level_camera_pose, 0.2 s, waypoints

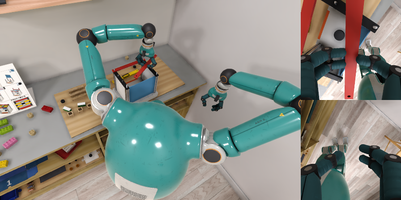R 387 737 541, 0 100 3, 93 1 -37, 31, tips 0 -25 145, 12 23 147, -12 23 147. L 28 691 785, 0 100 2, 87 1 -49, 16, tips 0 17 129, 12 -16 130, -12 -16 130. Base. Camera 1001, 6 79 61, 100 -8 0
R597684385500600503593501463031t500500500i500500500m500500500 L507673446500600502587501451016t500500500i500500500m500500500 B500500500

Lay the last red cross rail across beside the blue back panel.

R597684385500600503593501463030t500501500i500499500m500499499 L504676438500600501571501429001t500481487i500517490m500517490
